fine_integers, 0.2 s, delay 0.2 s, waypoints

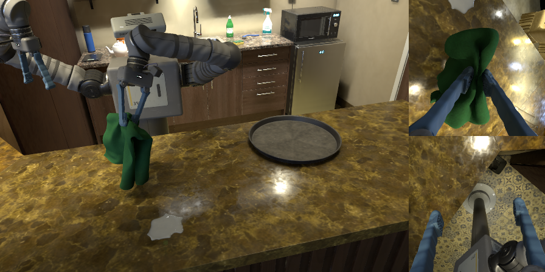R 327 -354 289, 0 0 -100, -66 -75 0, 124. L 600 -29 227, 47 -27 -84, 40 -78 48, 12. Camera 1439 109 645, -86 9 -51, 14 99 -5
32652,-35402,28942,-29382,11072,-45,12400,60003,-2855,22691,25744,7227,5585,1162

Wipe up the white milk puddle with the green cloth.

32623,-35398,28951,-29385,11075,-37,12400,70368,690,22327,23207,9711,7002,604
